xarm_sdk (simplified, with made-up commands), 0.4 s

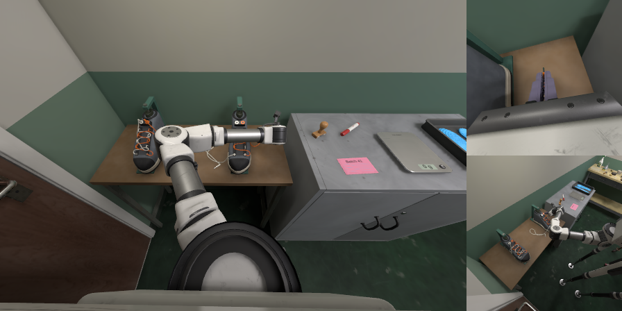R 840 -155 60, 76 1 -66, 0 -100 0, 4. Base. Camera 246 1 602, 63 1 -77, 1 -100 0
arm.set_servo_cartesian([839.7, -154.6, 60.3, -179.6, -49.0, 0.0])
arm.set_gripper_position(30)
base.move(0.0, 0.0, 0.0)

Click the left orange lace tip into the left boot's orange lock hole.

arm.set_servo_cartesian([824.4, -130.1, 167.1, -179.8, -26.6, 0.6])
arm.set_gripper_position(0)
base.move(0.0, 0.1, 0.0)
